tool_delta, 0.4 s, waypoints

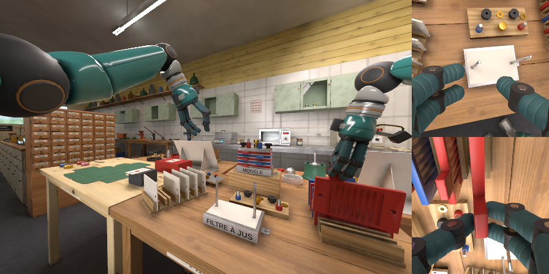R 345 100 359, -21 96 17, -51 4 -86, 5, tips 0 -11 144, 12 11 146, -12 11 146. L -17 -16 462, 44 86 26, 74 -18 -65, 30, tips 0 24 145, 12 -23 147, -12 -23 147. Base. Head 1 1. Camera 292, 0 3 100, 100 0 0

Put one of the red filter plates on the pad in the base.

R430543467547491484495t500534477i500473485m500472485 L499501500500500500501t500500500i500500500m500500500 B500500500
